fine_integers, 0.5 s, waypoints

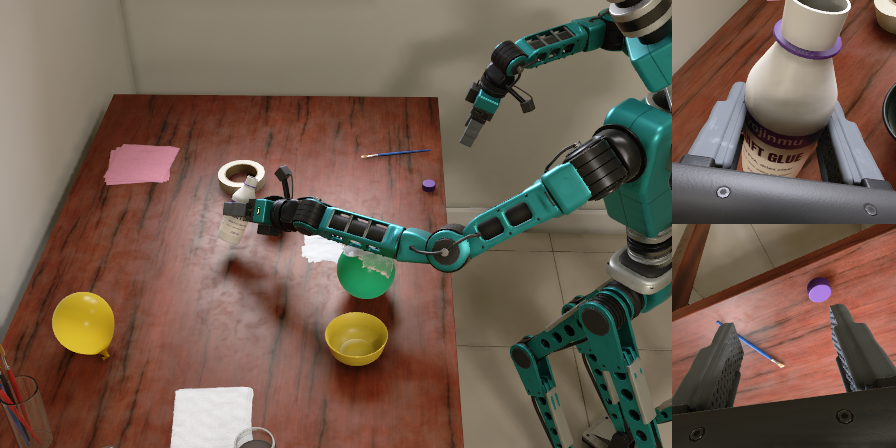R 481 48 894, 27 20 -94, -53 85 3, 66. L 672 580 841, 92 20 -33, -4 -80 -60, 51. Camera -654 1471 2075, 58 -52 -63, -67 -74 -2
48142,4845,89442,-7732,27054,1741,6610,67165,57976,84103,-21620,5136,-14116,5096

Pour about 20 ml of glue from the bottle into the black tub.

48130,4841,89443,-7735,27056,1720,6610,67779,57314,83871,-19292,8652,-12000,2802
